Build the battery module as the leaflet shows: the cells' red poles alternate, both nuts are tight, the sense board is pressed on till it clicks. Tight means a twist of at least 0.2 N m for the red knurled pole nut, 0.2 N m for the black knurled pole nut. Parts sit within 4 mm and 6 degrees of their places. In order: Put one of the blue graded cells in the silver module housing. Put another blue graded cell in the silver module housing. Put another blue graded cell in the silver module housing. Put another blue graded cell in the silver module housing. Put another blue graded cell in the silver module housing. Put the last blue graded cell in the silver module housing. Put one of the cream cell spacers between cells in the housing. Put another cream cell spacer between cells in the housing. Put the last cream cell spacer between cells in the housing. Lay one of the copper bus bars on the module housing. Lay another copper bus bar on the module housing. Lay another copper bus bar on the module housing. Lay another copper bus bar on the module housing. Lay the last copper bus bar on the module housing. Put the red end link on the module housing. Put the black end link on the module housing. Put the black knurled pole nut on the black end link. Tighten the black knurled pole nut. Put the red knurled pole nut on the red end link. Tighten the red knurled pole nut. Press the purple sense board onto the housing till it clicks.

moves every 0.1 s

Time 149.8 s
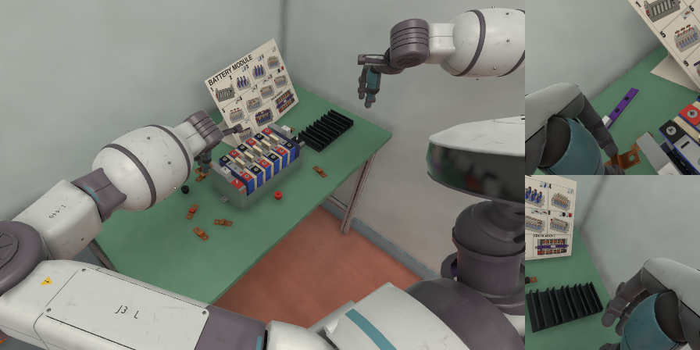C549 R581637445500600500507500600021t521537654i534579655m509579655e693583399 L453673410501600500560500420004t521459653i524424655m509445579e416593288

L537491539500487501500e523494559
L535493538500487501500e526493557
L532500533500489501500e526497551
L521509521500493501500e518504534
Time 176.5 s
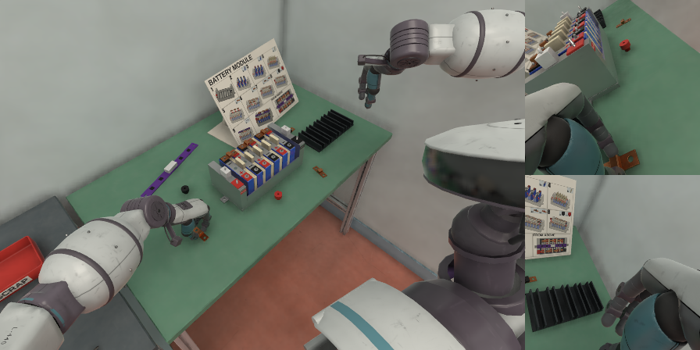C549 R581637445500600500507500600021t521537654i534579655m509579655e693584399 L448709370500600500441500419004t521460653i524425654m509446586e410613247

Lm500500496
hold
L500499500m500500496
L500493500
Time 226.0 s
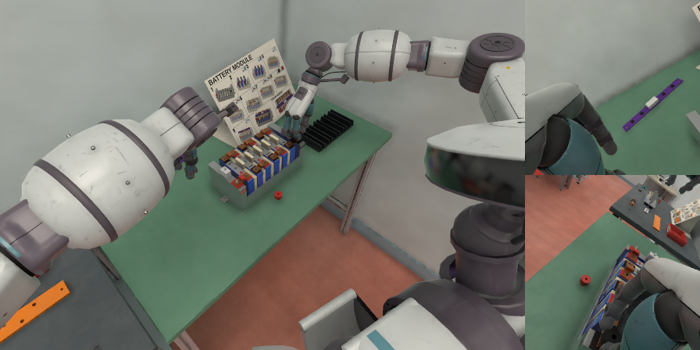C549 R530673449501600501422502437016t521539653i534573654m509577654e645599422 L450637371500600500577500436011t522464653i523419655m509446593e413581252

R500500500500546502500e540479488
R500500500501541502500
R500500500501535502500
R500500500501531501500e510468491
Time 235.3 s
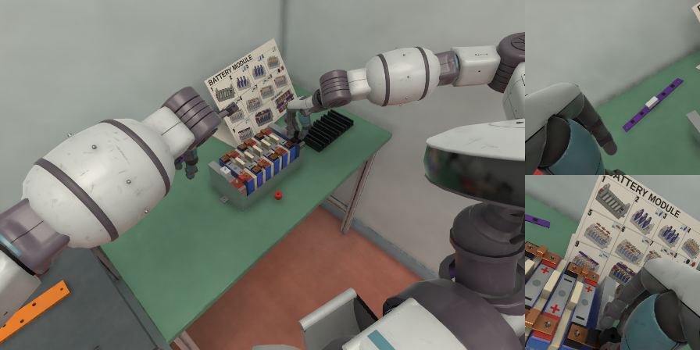C549 R529673449499600500453500588016t521539653i535574655m509576654e657598420 L450637371500600500577500436011t522464653i523419655m509446593e413581252

R498500500500554499500 Le500500500
R498500500500558498500e438498512
R498500500500560497500t504522493i497489496e432496510
R498500500500559497500e432489505
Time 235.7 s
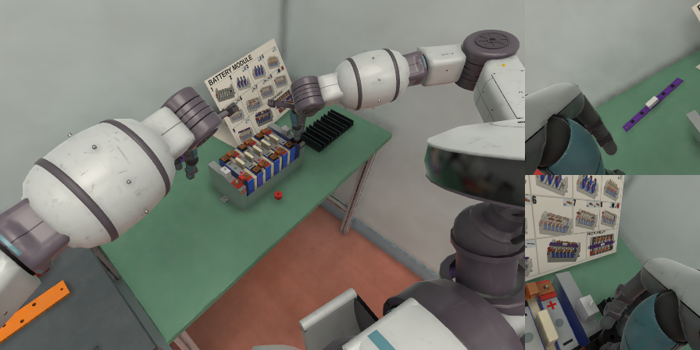C549 R529673449498600500531501595016t520538653i534573655m509576654e635597424 L450636371500600500577500436011t522464653i523419655m509446593e413581252

R499501499500559497500e431472499
R499500500500558497500e433456493
R500500499500551497500e445464491 Le500502500
R500499499499539498500e461476491 Le500500499
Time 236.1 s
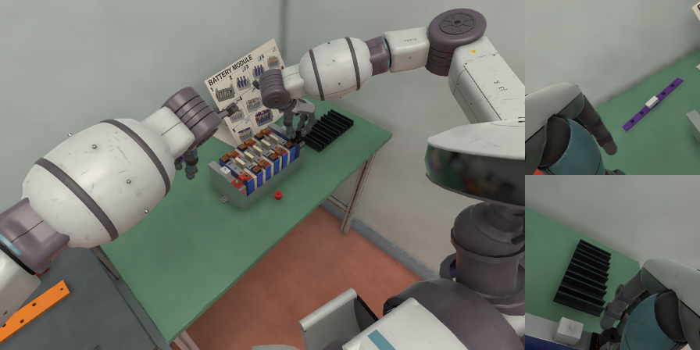C549 R529673449499600501590501544016t521539653i534574655m509576654e611585422 L450637371500600500577500436011t522464653i523419655m509446593e413581252

R500499500499522499500
R500499500499508499500
hold
hold
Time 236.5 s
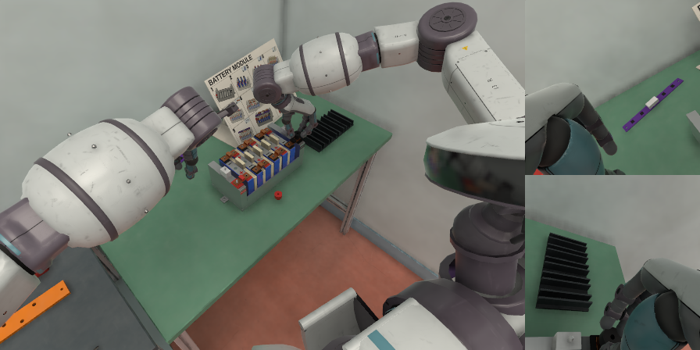C549 R529673449500600501597500526016t521539653i534574655m509576654e606582421 L450637371500600500577500436011t522464653i523419655m509446593e413581252

R500499499t503515495i498491497m500493497
Rt501504499i499497499m500498499
R501498499t500499500i500501500m500501500
R500497499500498500500
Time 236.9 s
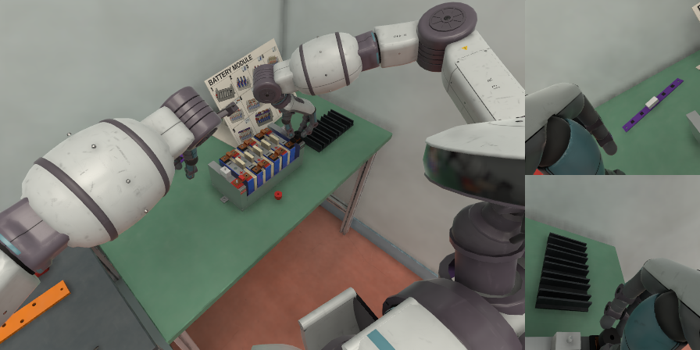C549 R529672449500600501596500526019t521537653i534576655m509577654e606582421 L450637371500600500577500436011t522464653i523419655m509446593e413581252

R500496499500487500500t500500499i500501500m500501500e507492499
R500496499499473500500t500500499i500501500m500501500e515485498
R500494500499459500500t500497500i500503500m500503500e526482498
R500495500500450500500t500494501i500508500m500507500e536483498
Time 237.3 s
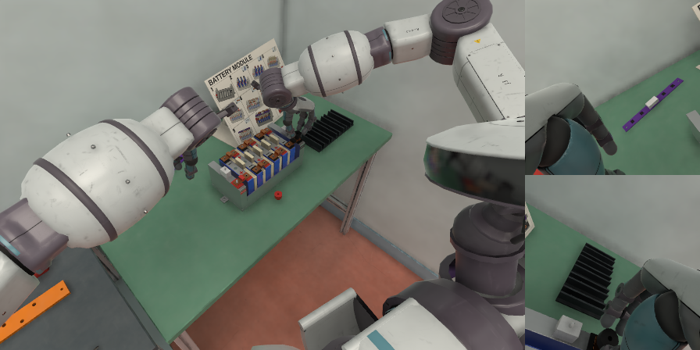C549 R529671449501600500576500565024t521535653i534578655m509580654e611577420 L450637371500600500577500436011t522464653i523419655m509446593e413581252

R500496500500445501500t500496501m500506500e547486498
R501499499500444501500i499504499m500503500e554493498
R501499499500444502500e561499497
R502500499500444502500e562503495
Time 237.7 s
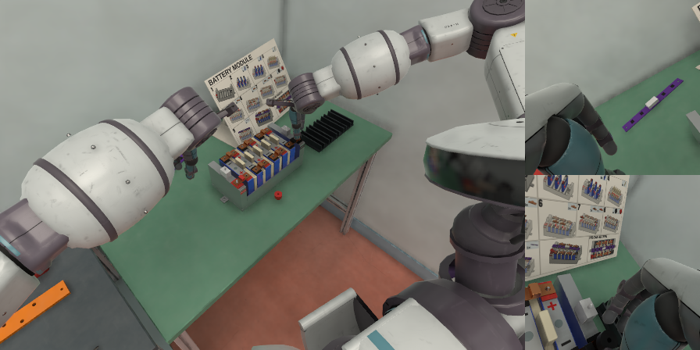C549 R529670449501600500506500600032t521532653i533584654m509584654e631574420 L450637371500600500577500436011t522464653i523419655m509446593e413581252

R502499499500445502500t501500500
R502499499499447502500e555510492
R502500500499453502500e542508492
R501500501499460502500e529499492
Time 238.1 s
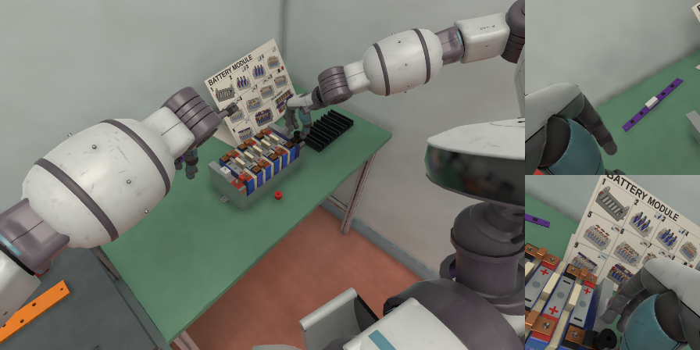C549 R529670449501600501439500579032t521532653i533584654m509584654e651576417 L450637371500600500577500436011t522464653i523419655m509446593e413581252

R500500501499465502500e520495493
R500500501499468502500
R500500501499471501500
R501500502499473501500e510514501
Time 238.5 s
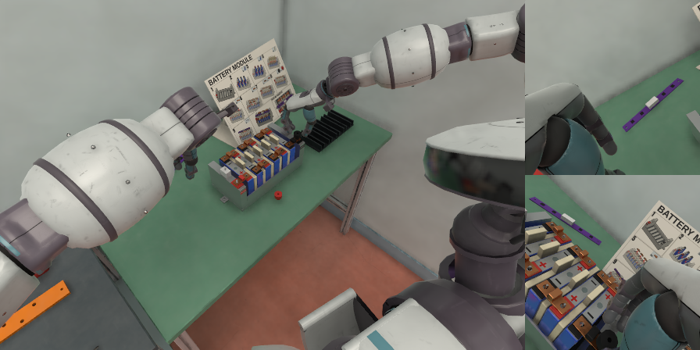C549 R529670449501600502411500545032t522532653i533584654m509584654e657575415 L450637371500600500577500436011t522464653i523419655m509446593e413581252

R501500502499474501500e512529504
R500500502498474501500
R500501501498473501500
R500500501499472501500
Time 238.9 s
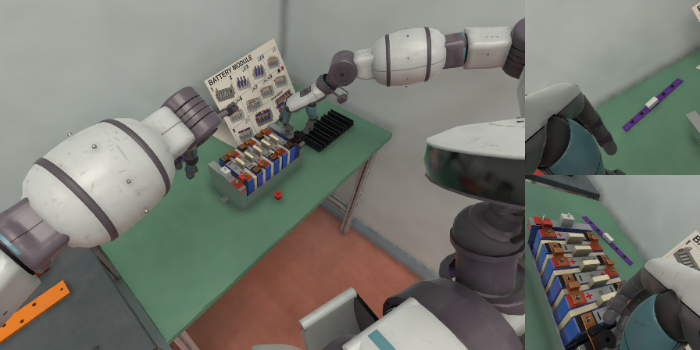C549 R529670449500600501400500508032t522532653i533584654m509584654e660586417 L450637371500600500577500436011t522464653i523419655m509446593e413581252

R500501500499471500500e495527506
R500500501499468500500
R499501501499462500500e476522510
R500502501498458500500
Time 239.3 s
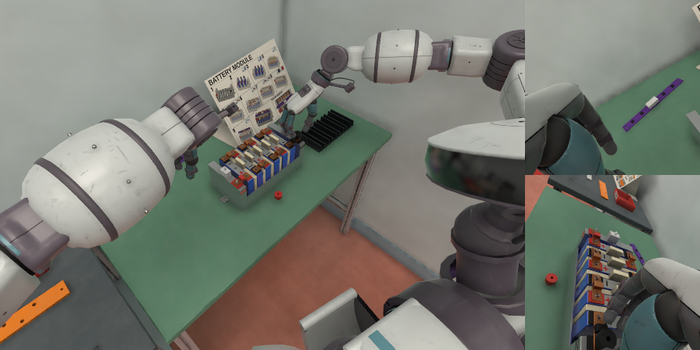C549 R530670450499600502409500459032t522532653i533584654m509584654e655597420 L450637371500600500577500436011t522464653i523419655m509446593e413581252

R499500500498452499500e456518512
R499500500499447499500
R498501500499444499500e438508510
R498503499499444498500
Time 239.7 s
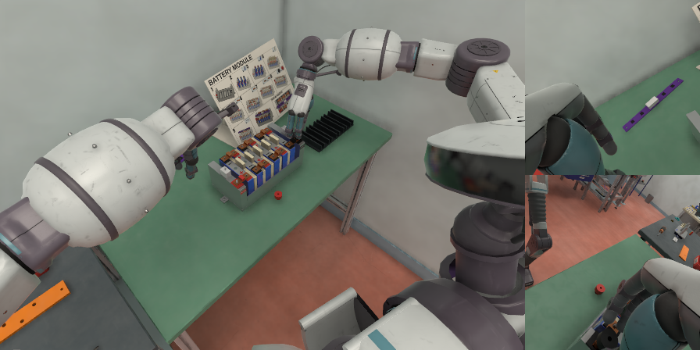C549 R530670450498600501461500408032t522532653i533584654m509584654e636603424 L450637371500600500577500436011t522464653i523419655m509446593e413581252

R498502499500444498500e437501504
R498504499500446498500
R499504499500453498500e453496499
R499504499500463498500
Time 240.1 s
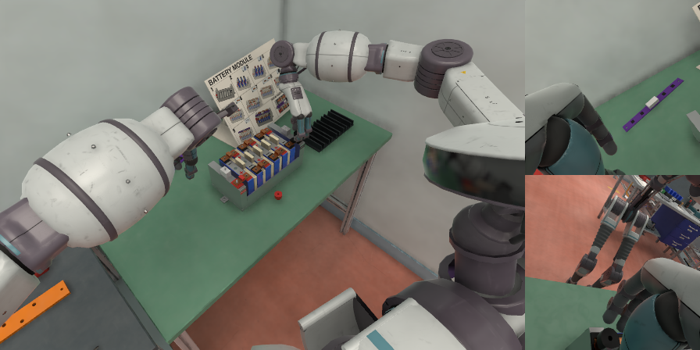C549 R529672449498600500531500405032t522532653i533584654m509584654e615604425 L450637371500600500577500436011t522464653i523419655m509446593e413581252

R500501500501479498500
R500501500501492498500
hold
R500500500
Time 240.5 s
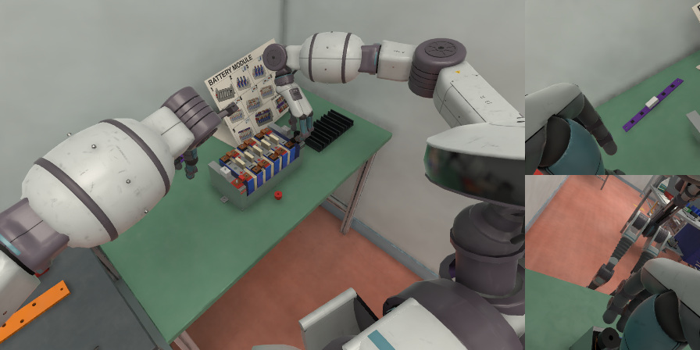C549 R529672449499600500543501410032t522532653i533584654m509584654e611603424 L450637371500600500577500436011t522464653i523419655m509446593e413581252

Rt500502500m500498500
R500501500t500505500i500496500m500495500
Rt500505500
R500502500t500505500i500496500m500495500
R500502500500502500500t500501500i500496500m500495500
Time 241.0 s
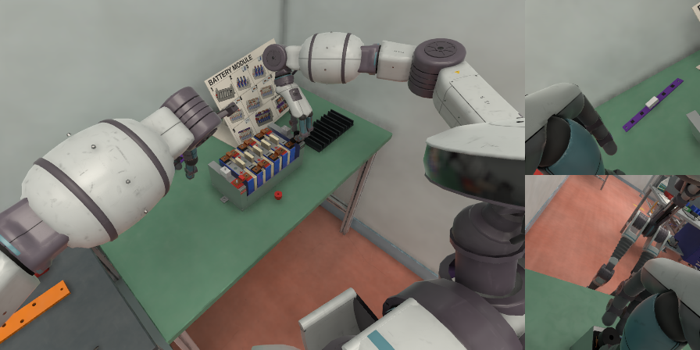C549 R529672449499600500543501410023t522537654i533580654m509579655e611603424 L450637371500600500577500436011t522464653i523419655m509446593e413581252

R501501500500515500500t500499500i500496500m500495500
R501501500500530500500i500496501m501500500e521503502
R502501500500545500500t500505499i500499500m500498499
R501500501499555500500t501515496i499496498m500494497e550502500
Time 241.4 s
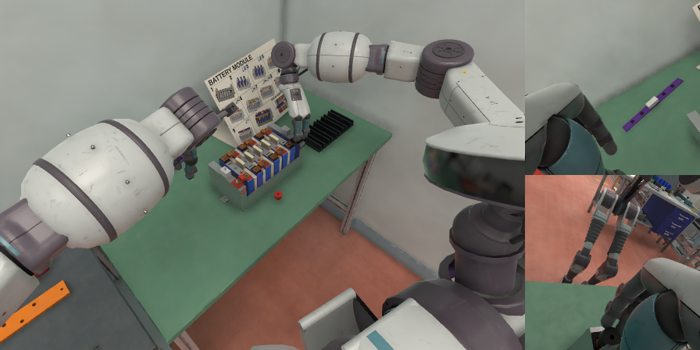C549 R529673449500600501507501400021t521536654i534577655m509577655e618604425 L450637371500600500577500436011t522464653i523419655m509446593e413581252

R502500501499560501500t502523493i499492496m499490495e561500498
R501500500500561501500t503524492i498490496m499489495e566495494
R501499499500559502500t503522493
R501499499500555502500e560489488
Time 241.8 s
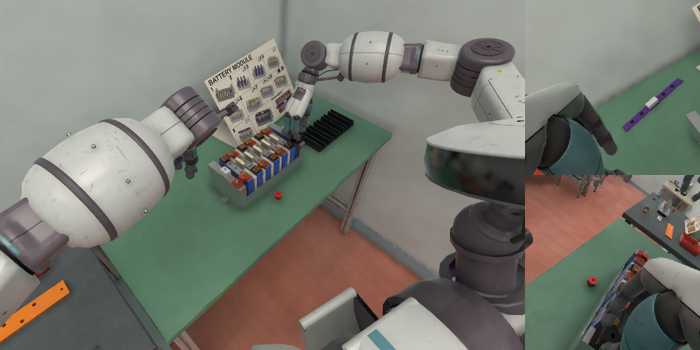C549 R529673450502600501430502429017t521539653i533577654m509576654e642603423 L450637371500600500577500436011t522464653i523419655m509446593e413581252

R501499499500549503500e548482488
R500499499500542502500i499489497
R500499499500537502500
R500499499500534502500e519476492
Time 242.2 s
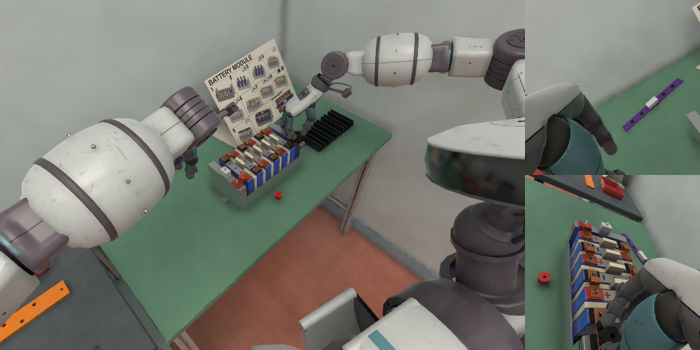C549 R530673450501600500401501484017t522539653i534577654m508575654e657595419 L450637371500600500577500436011t522464653i523419655m509446593e413581252

R500498499501531502500
R500498499501528501500
R499499499501526500500
R499499499500525500500e500481496
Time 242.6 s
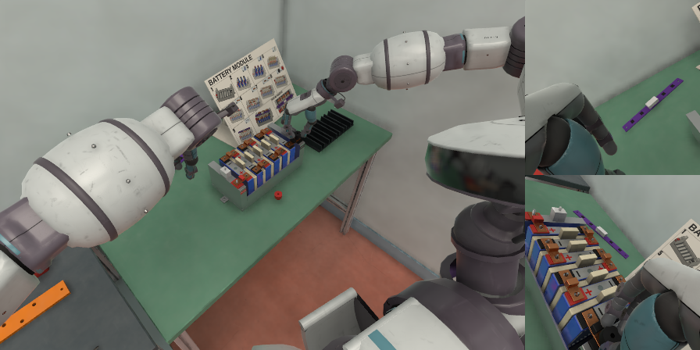C549 R530673450500600500403500525016t522539653i534577654m508575654e659584417 L450637371500600500577500436011t522464653i523419655m509446593e413580252

R499499498500526500500e502499499
R499499498501529500500e505517502
R499499499501530500500e504528504 Le500500500
R498498499501531500500e499532506 Le500500500
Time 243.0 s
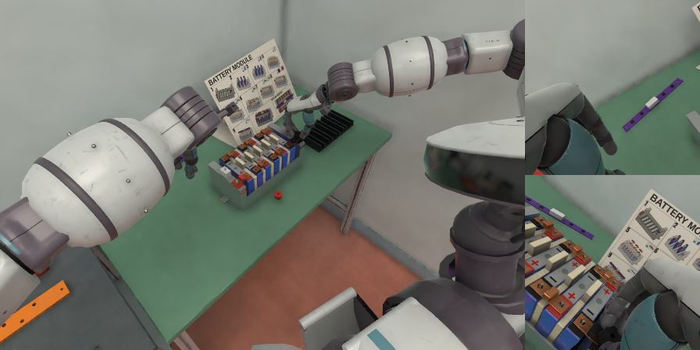C549 R530673449500600500421500561016t522539653i534576654m508575654e661589417 L450637371500600500577500436011t522464653i523419655m509446593e413581252

R498499499501535500500e491531508 Le500500500
R498499499501542500500
R498499499501548499500
R497499500501554499500e448499513
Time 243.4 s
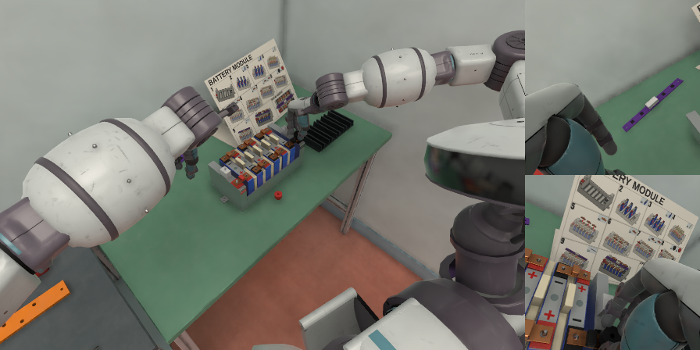C549 R529673449499600500467500594016t522540653i534577654m508575654e653597421 L450637371500600500577500436011t522464653i523419655m509446593e413581252

R497499500500559499500e438497512
R498499501500560498500e433493509
R498499501500559497500e435496506
R498499500500559497500e434483501
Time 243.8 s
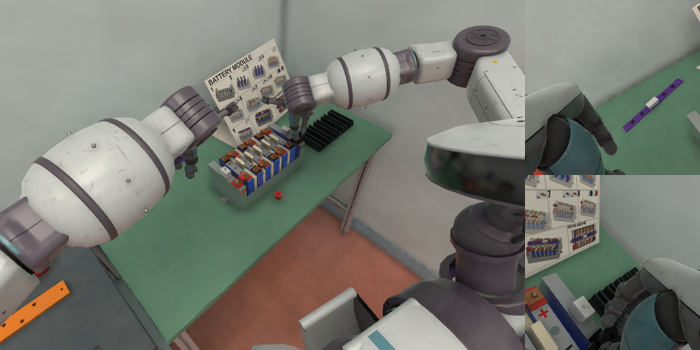C549 R529673449498600499548502588016t521539653i534576654m508575654e629596424 L450637371500600500577500436011t522464653i523419655m509446593e413580252

R499499500500559497500e434463495
R500498500501552497500e443459490 Le500501500
R500498500501541498500e459473491
R500498501500523499500
